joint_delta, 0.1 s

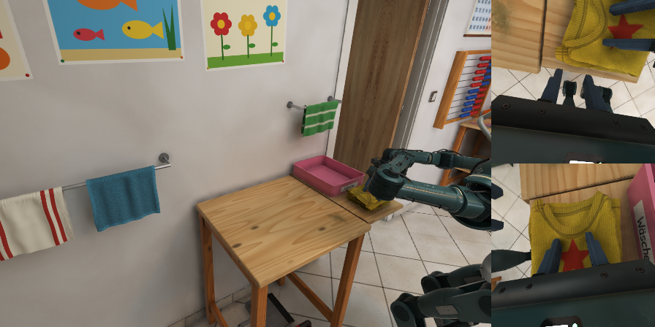R joints 75 9 -76 80 90 -65 -28, 469 137 65, -5 60 -80, 100 7 0, 40. L joints 110 58 -102 133 88 -82 74, 373 194 108, 24 -2 -97, -2 -100 1, 36. Torso joints 342. Base. Camera -198 1265 762, 77 -48 -43, -52 -85 1

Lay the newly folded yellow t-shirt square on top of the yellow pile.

R498499499497501499498500 L481573513479538548413497 B500500500
